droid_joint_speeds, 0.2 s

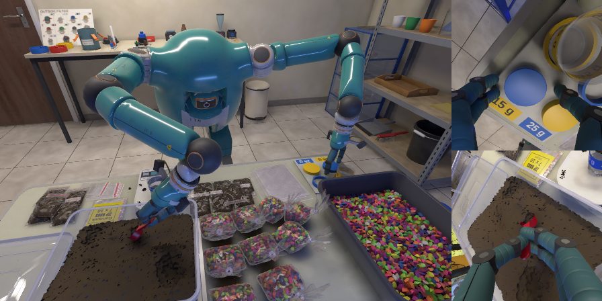R joints 125 41 -94 63 84 -111 -75, 609 -224 123, -15 -59 -79, -57 71 -42, 0, tips 0 -4 144, 12 0 144, -12 4 145. L joints 78 106 -67 116 -88 61 -20, 425 425 25, 1 0 -100, 59 -80 1, 78, tips 0 48 146, 12 -47 147, -12 -47 147. Torso joints 269. Base. Camera 1019 -132 576, -80 19 -56, 24 97 -1

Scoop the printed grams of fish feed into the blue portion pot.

[-0.01, -0.05, -0.25, -0.04, 0.11, 0.13, 0.02, 1.00, 0.000, 0.000, 0.000, 0.000, 0.000, 0.000, 0.000, 0.000, 0.000, -0.01, -0.02, -0.01, -0.01, -0.01, -0.01, 0.00, 0.38, 0.000, 0.000, 0.000, 0.000, 0.000, 0.000, 0.000, 0.000, 0.000, 0.007, 0.000, 0.000, 0.00]
